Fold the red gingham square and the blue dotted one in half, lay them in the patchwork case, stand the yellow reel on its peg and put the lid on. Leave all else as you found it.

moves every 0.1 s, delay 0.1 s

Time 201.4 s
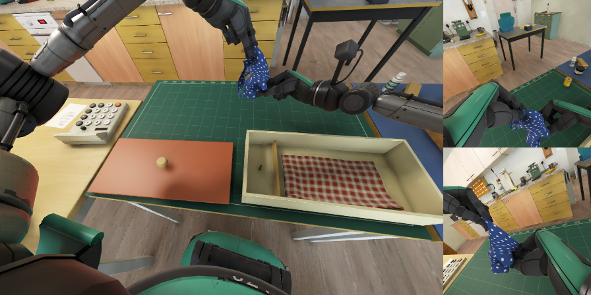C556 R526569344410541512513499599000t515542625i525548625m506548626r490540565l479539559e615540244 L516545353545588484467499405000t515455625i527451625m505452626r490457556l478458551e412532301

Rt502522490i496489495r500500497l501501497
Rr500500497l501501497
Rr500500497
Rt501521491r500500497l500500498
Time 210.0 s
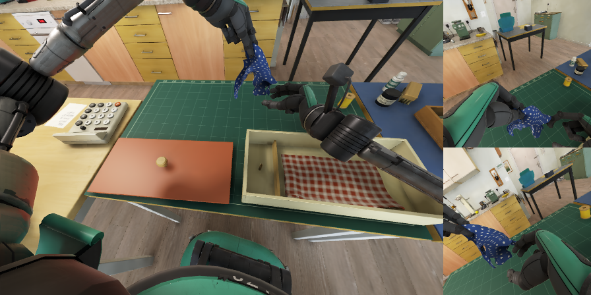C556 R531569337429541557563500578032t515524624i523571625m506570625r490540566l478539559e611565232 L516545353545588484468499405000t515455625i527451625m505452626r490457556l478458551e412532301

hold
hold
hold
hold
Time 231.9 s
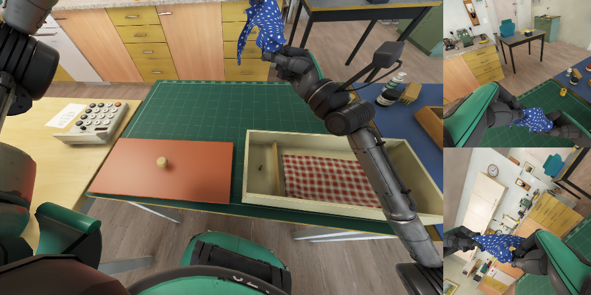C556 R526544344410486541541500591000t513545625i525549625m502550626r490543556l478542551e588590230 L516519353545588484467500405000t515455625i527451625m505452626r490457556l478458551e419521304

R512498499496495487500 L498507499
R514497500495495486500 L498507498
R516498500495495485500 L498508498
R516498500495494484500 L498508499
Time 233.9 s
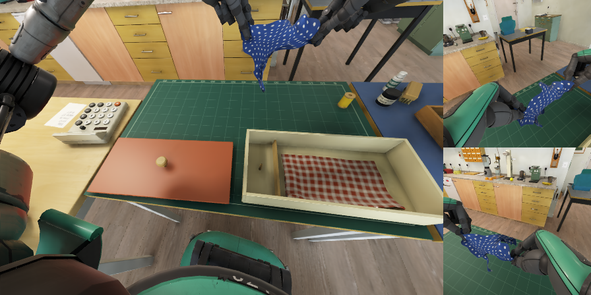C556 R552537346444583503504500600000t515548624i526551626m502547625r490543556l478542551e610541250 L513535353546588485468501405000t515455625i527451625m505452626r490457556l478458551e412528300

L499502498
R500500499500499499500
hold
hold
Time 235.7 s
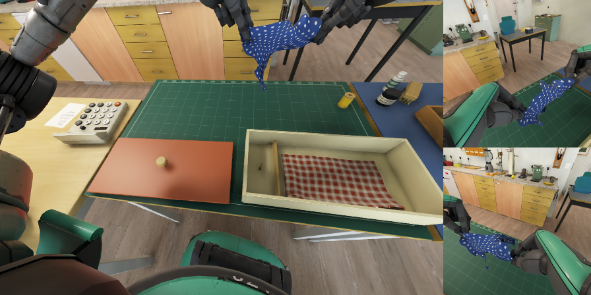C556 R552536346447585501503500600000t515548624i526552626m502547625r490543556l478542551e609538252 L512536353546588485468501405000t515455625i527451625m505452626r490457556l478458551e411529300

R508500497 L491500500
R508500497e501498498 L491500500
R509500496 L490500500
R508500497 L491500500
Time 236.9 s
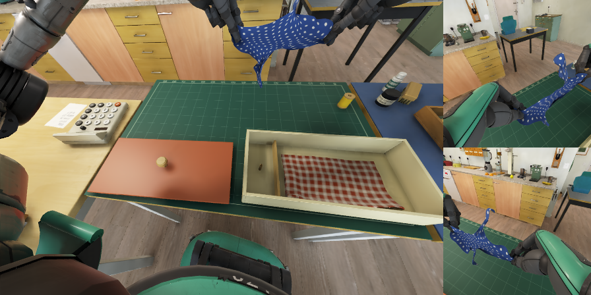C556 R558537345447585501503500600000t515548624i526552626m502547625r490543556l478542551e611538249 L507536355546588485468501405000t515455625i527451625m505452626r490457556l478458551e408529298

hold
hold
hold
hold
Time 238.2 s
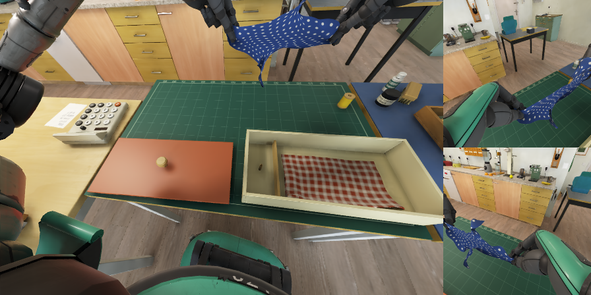C556 R561536345447585501503500600000t515548624i526552626m502547625r490543556l478542551e612538248 L504536355546588485468501405000t515455625i527451625m505452626r490457556l478458551e406530297

R505501498
R502501498
L499501499
hold
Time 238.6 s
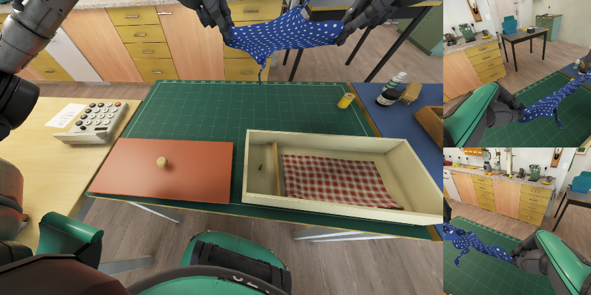C556 R563537344447585501503500600000t515548624i526552626m502547625r490543556l478542551e613538247 L502536355546587485468501405000t515455625i527451625m505452626r490457556l478458551e405530296

hold
hold
hold
hold
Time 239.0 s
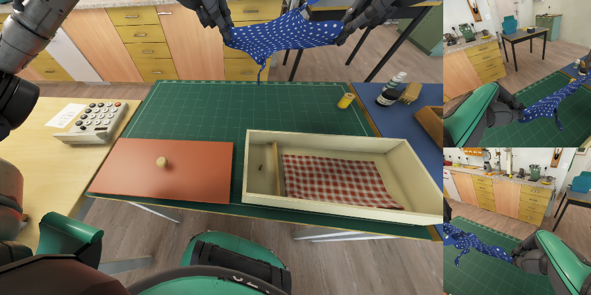C556 R563537344447585501503500600000t515548624i526552626m502547625r490543556l478542551e613538247 L502536356546588485468501405000t515455625i527451625m505452626r490457556l478458551e405530296

hold
hold
hold
hold
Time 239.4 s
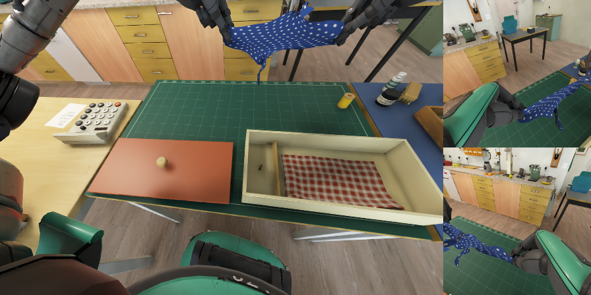C556 R563537344447585501503500600000t515548624i526552626m502547625r490543556l478542551e613538247 L502536356546588485468501405000t515455625i527451625m505452626r490457556l478458551e405530296

hold
hold
hold
hold
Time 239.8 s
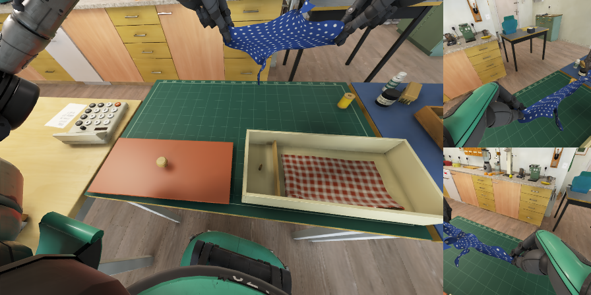C556 R563537344447585501503500600000t515548624i526552626m502547625r490543556l478542551e613538247 L502536356546588485468501405000t515455625i527451625m505452626r490457556l478458551e405530296

hold
hold
hold
R503504498 L496504499
R505508498 L493508500
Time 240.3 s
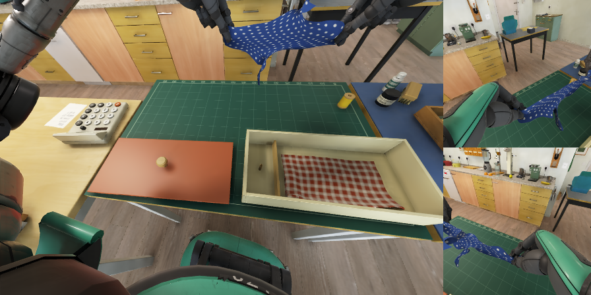C556 R563537344447585501503500600000t515548624i526552626m502547625r490543556l478542551e613538247 L502536356546588485468501405000t515455625i527451625m505452626r490457556l478458551e405530296

R506510497 L491510500
R506509497 L491509500
R506510497 L490510500
R506509497 L491509500
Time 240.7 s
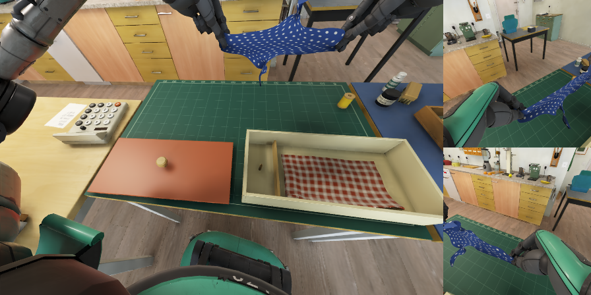C556 R566540344447585501503500600000t515548624i526552626m502547625r490543556l478542551e614540245 L499540356546588485468501405000t515455625i527451625m505452626r490457556l478458551e402531294

R504506498 L494506500
hold
hold
hold
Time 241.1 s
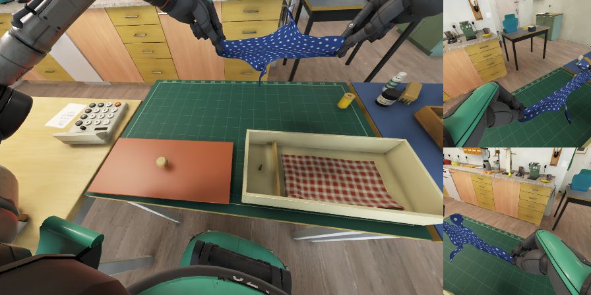C556 R567543343447585501503500600000t515548624i526552626m502547625r490543556l478542551e614541244 L496543356546587485468501405000t515455625i527451625m505452626r490457556l478458551e400532293

hold
hold
hold
hold
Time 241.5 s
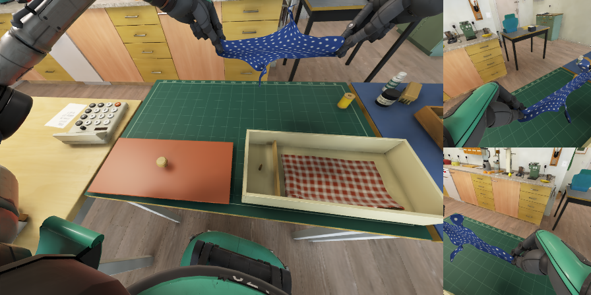C556 R567543343447585501503500600000t515548624i526552626m502547625r490543556l478542551e614541244 L496543357546588485468501405000t515455625i527451625m505452626r490457556l478458551e400532293

hold
hold
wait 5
R503500497500501499500 L503501497500500501500
R506501495500501498500 L509502494500499502500
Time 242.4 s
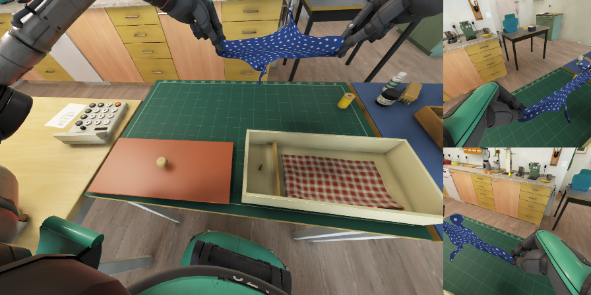C556 R567543343447585501503500600000t515548624i526552626m502547625r490543556l478542551e614541244 L496543357546588485468501405000t515455625i527451625m505452626r490457556l478458551e400532293

R511503491500501496500 L517503489501499503500
R515505488500501494500 L524504486502498504500
R519506486500501493500 L531505482502497506500e524496516
R521506485500502493500 L535507480502496507500e529494518
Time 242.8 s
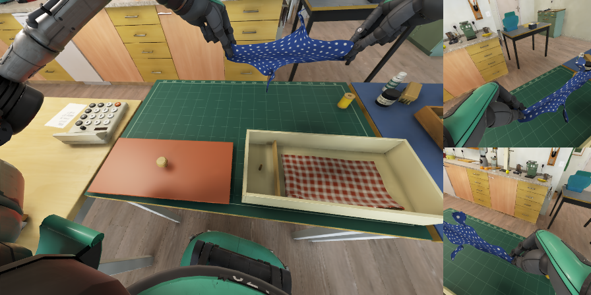C556 R573545340453588502505500600000t515548624i526552626m502547625r490543556l478542551e616541241 L504544353542590487470500405000t515455625i527451625m505452626r490457556l478458551e404532296

R522507484499502492500 L537507479502496507500e534494519
R521508483499502492500 L538508478501496507500e536496518
R521507484499502492500 L537507479502496507500e540495517
R522507484500502492500 L537508479502496507500e542495515
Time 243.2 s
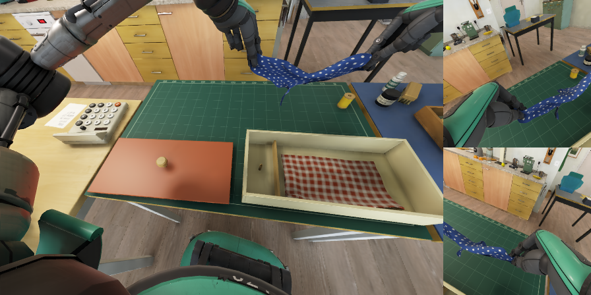C556 R582548334463593503508500600000t515549624i526552626m502547625r490543556l478542551e620540234 L520548344533594491476499403000t516455625i527451625m505452626r490457556l478458551e416529303

R522508484499501492500 L537508479502497506500e544495513
R522508484499501492500 L537508479501497506500e545494510
R522508484499502492500 L537508479501496507500i493511495
R521507484500502492500 L537507479502496507500
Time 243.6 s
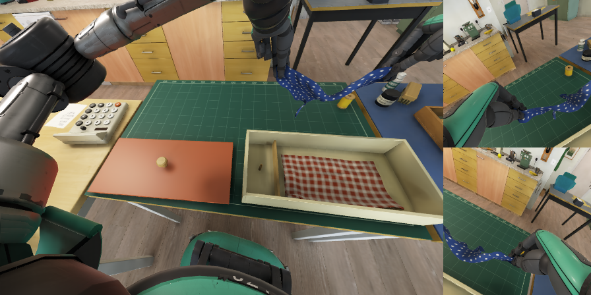C556 R592551328474597502510500600000t515549624i526552626m502547625r490543556l478542551e623539226 L535551337524597494481499402000t516455625i527450626m505452626r490457556l478458551e432526308

R519507485500502493500 L533507480502497506500i494512495
R516505488500501494500 L528506484502497505500
R511504491499501496500 L519505488501498503500i497514494
R507503494499501497500 L512503492501499502500
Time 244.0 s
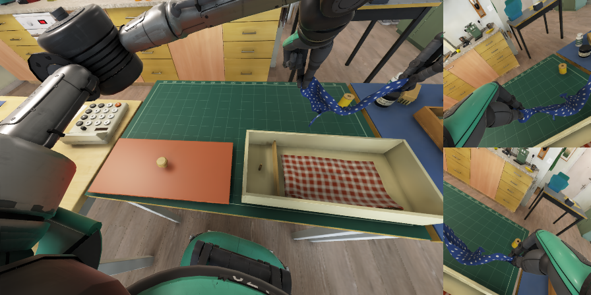C556 R600554323483599503512499599000t515549624i526552626m502547625r490543556l478542551e624538219 L548554330516599498486500401000t515455625i524449626m505452626r490457556l478458551e451524309

R503501496 L505501496
Li493511495
hold
hold
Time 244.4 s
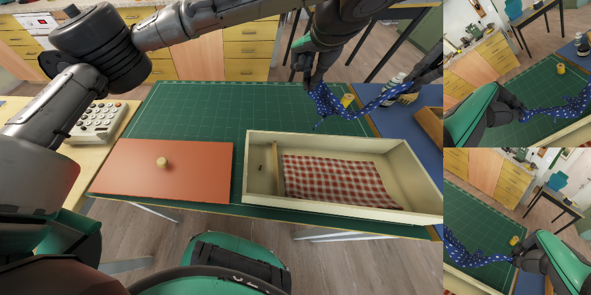C556 R602555322485599502513500599000t515549624i526552626m502547625r490543556l478542551e625537217 L550555329514599498486500401000t516455625i527450626m505452626r490457556l478458551e455523308

hold
hold
hold
hold
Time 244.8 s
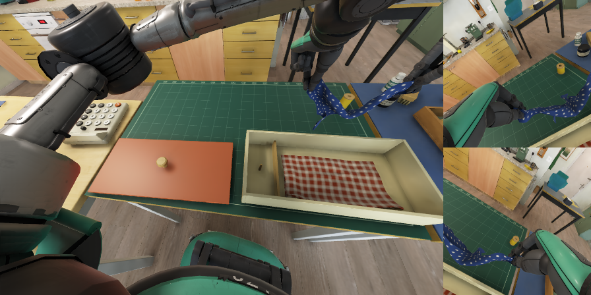C556 R602555322485599502513500599000t515549624i526552626m502547625r490543556l478542551e625537217 L550555329515599498486500401000t516455625i526450626m505452626r490457556l478458551e455524308

hold
hold
hold
R499502494500500499500 L499502494499500501500
R498504489499500498500 L499504489499500502500
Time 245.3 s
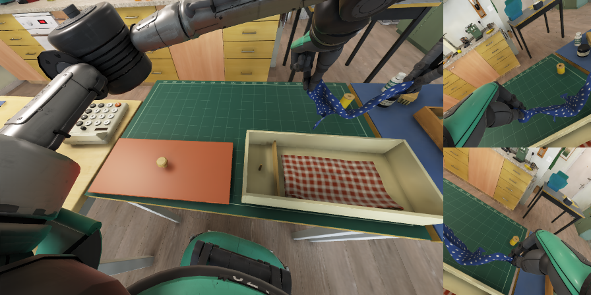C556 R602554322485599502513500599000t515549624i526552626m502547625r490543556l478542551e625537217 L550555329515599498486500401000t516455625i526450626m505452626r490457556l478458551e455524308

R497507481498500497500 L498507481499500504500e507498499
R495509474497499496500 L497510474498500505500
R494512467496499494500 L496512467497500506500
R493514464495499494500 L496515463497500507500
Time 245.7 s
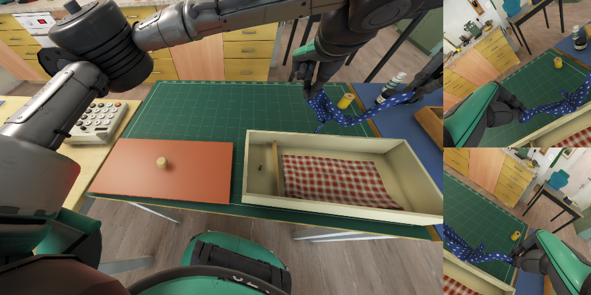C556 R601557315489599499513502599000t515549624i526552626m502547625r490543556l478542551e625536211 L549557322510599496486498401000t516454625i526450626m505452626r490457556l478458551e457523308

R494517465495500495500 L496517463497500507500e513495497
R495520467495500496500 L496520467496500506500e508494498
R496523471495500497500 L496522472496500504500e507502499
R496525475494499499500 L497525475495500503500e505512500
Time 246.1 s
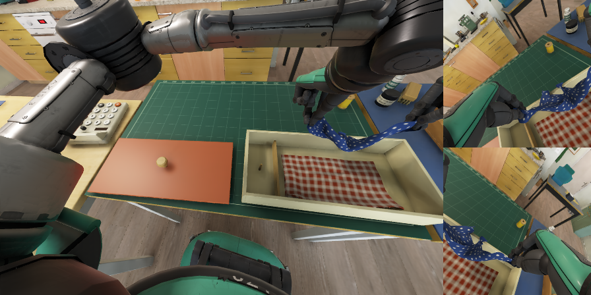C556 R599564301497600493513507599000t515549624i526552626m502547625r490543556l478542551e626532200 L547564307501600492487492401000t516454625i526449626m505452626r490457556l478458551e461521307

R496527478494499500500 L497527478495500502500e505515500
R497528480495500500500 L497528479495500501500
R497529480495500500500 L497528481495500500500
R498526482496500501500 L498526482495500500500
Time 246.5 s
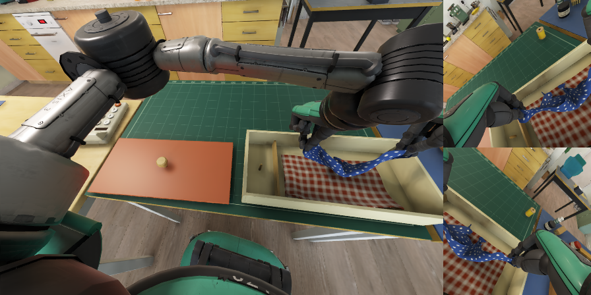C556 R597575291498599485512515598000t515549624i526552626m502547625r490543556l478542551e625529192 L546576298498599485488485402000t516454625i526449626m505452626r490457556l478458551e463526307

R498524484497500501500 L498525485496500501500
R498523486497500501500 L498524487497500501500
R498521489497500500500 L498521489497501500500
R499520490497500500500 L498520490497500500500
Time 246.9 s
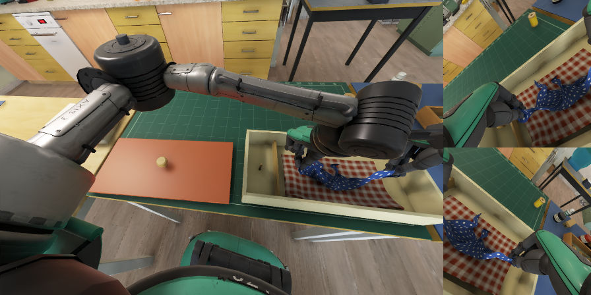C556 R596586285497598480512520597000t515549624i526552626m502547625r490543556l478542551e624527189 L546586291497598479488479403000t516454625i526449626m505452626r490457556l478458551e464533307

R499519491 L498519491e500508500
R499514494499500500500 L499514494499500500500
R499510494499500500500 L499510495
R499506496499500500500 L499507496499500500500
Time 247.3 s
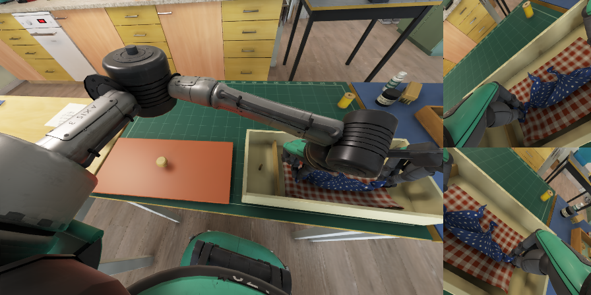C556 R596593281497597477512524596000t515549624i526552626m502547625r490543556l478542551e623527188 L545593288497597476488476404000t516454625i526449626m505452626r490457556l478458551e464536307

R500503498
hold
hold
R499500498
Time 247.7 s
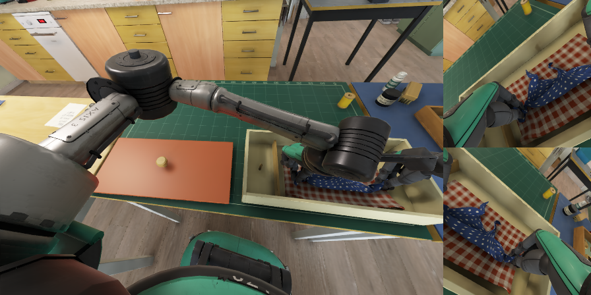C556 R596595281497597476512525596000t515549624i526552626m502547625r490543556l478542551e624527188 L545595287497597475488475404000t516454625i526449626m505452626r490457556l478458551e464537307

hold
hold
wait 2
Rt502517492m503492495 Lt502478491
Rt501508496i496493497m503498497r500499502l500499501 Lt501488495i496506498m501503497r500501502l500501501
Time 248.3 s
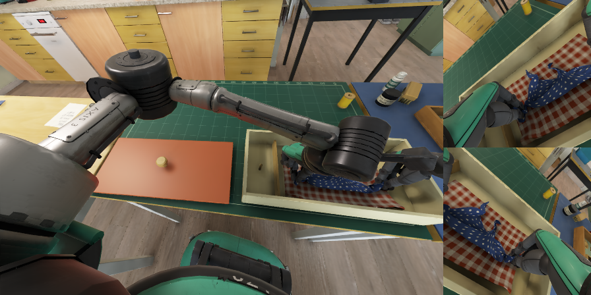C556 R596595281497597476512525596000t516549624i526552626m503547625r490543556l478542551e624527188 L545595287497597475488475404000t516454625i526449626m505452626r490457556l478458551e464537307

Rt499490500i498506499m502511499r500498505l500499503 Lt500507499i499493500m502489499r500501503l501502506
Rt497481500i498514499m500521501r500496507l501497506 Lt500517499i500485500m501482500r500502508l501502505
Rt497477501i497510498m500522502r500498507l501498507 Lt499519500i499483499m500480500r500501505l500501503
Rt497478501i498511499m500517502 Lt499518500i499487499l500500502
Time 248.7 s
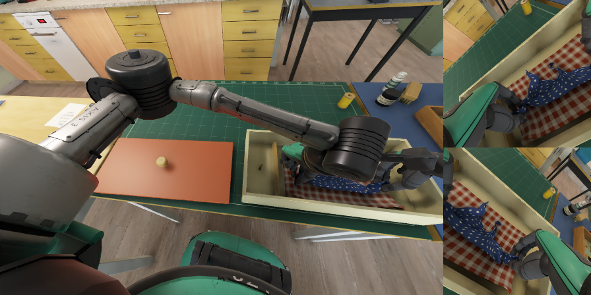C556 R596595281497597476512525596010t517537624i525562626m506561624r490540562l479539556e624527188 L545595287497597475488475404011t516464624i525439626m506438625r490459562l479461556e464537307

Rt499491500i499506500m500505500r500500502 Lt499509500i499495499m500495500r500500502
Ri500503500r500500501 Ll500500502
Rt500501500m500498500r500500501 Lm500501500r500500502
Lr500500502l500500502
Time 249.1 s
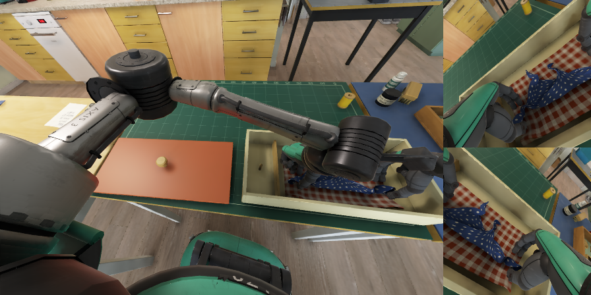C556 R596595281497597476512525596032t515523624i523570625m506570625r490540565l479539559e624527188 L545595287497597475488475404031t515476624i524430625m506430625r490459564l478461558e464537307

Lt500499500
Lr500501501l501500501
hold
R500500499
R500499499 L500499499
R500497499 L500497499
R500494499 L499493499
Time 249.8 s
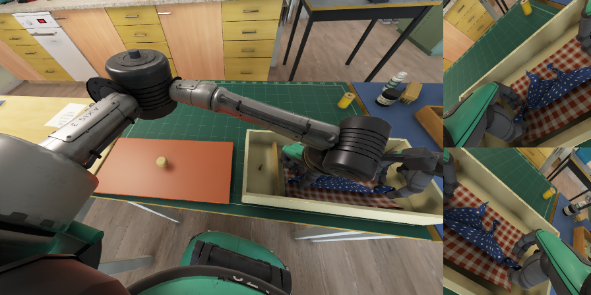C556 R596594281497597476512525596030t515524624i523570625m506569625r490540566l479539559e624527188 L545595287497597475488475404030t515475624i524430625m506431625r490460566l479461560e464537307

R500489499 L499489499
R500484499 L499484499
R500479498 L500479498
R500476498 L500477499
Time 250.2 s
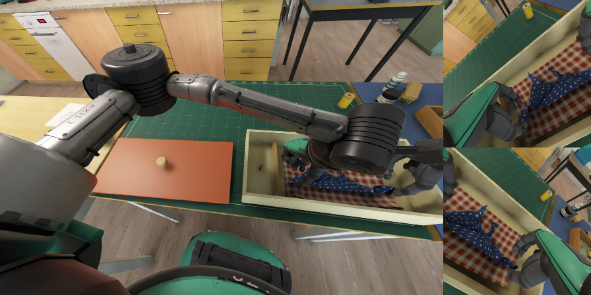C556 R596589281497597476512524596030t515524624i523570625m506569625r490540566l479539559e623526187 L545589287497597475488475404030t515475624i524430625m506431625r490460566l479461560e464535307

R500484498 L500484499
hold
hold
hold
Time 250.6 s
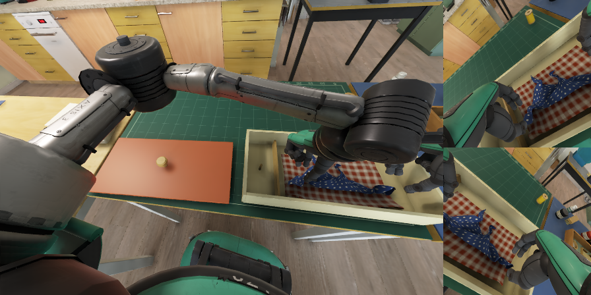C556 R596583281497597476512524596030t515524624i523570625m506569625r490540566l479539559e623525186 L545584287497597475488475404030t515475624i524430625m506431625r490460566l479461560e464532307

hold
R500495502 L499495501
R501489507t500496500i500503500m500504500 L498490506500501500500t500504500i500497500m500496500
R503485514t500491500i500509500m500509500 L494486512501503500500t500510500i500491500m500491500
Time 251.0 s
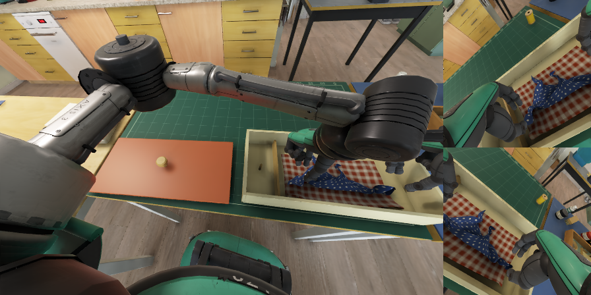C556 R596582282497597476512525596031t515524624i523570625m506569625r490540566l479539559e623525187 L545582288497597475487475404030t515476624i524430625m506431625r490460566l479461560e464532307

R505485521501501500500t500491500m500509500 L487485517501505499500i500491500m500491500e478491504
R507486529503501499500i500506500 L477486521502509499500e464492506
R509490534504501499500 L467490523502512498500e452496505
R510495536504501499500e502520540 L460495524503515498500
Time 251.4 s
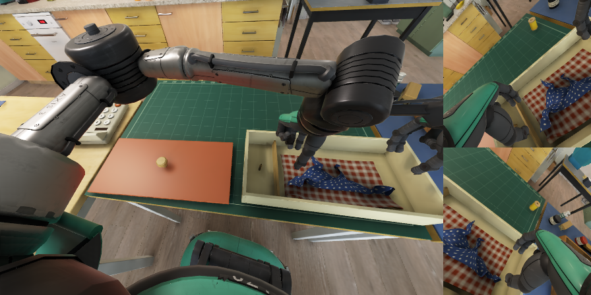C556 R598576292497598478513522597049t515515624i523579625m506579625r490540566l479539559e625531195 L538577296496597477477477405049t515485624i524421625m506421625r490460566l479461560e455529309

R511498537504502499500 L457498524504516497500
R511500537504502499500 L455500524504517498500
R511501537504502499500 L454501523503517498500
R511501538505501499500 L454500524503517498500
